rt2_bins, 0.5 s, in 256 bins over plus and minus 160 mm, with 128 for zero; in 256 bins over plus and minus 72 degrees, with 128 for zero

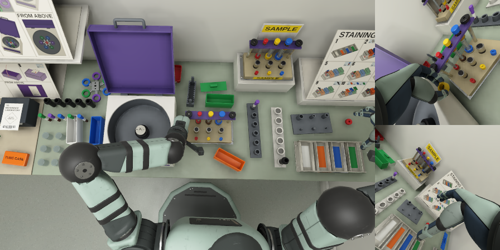R 406 -415 352, 0 0 -100, 100 0 0, 81, tips 13 -11 103, 20 89 104, 5 90 105, -9 34 56. L 435 103 139, -5 2 -100, -99 13 5, 17, tips 12 -23 104, 20 -52 105, 5 -53 105, -9 -36 47. Base. Camera 228 81 1036, 25 1 -97, 4 -100 0

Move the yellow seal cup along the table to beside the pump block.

0 128 128 128 128 128 128 0 128 128 128 128 128 128 128 128 128 128 128 128 91 82 86 128 125 163 249 128 128 128 128 128 128 128 128 128 128 128 128 128 128 128
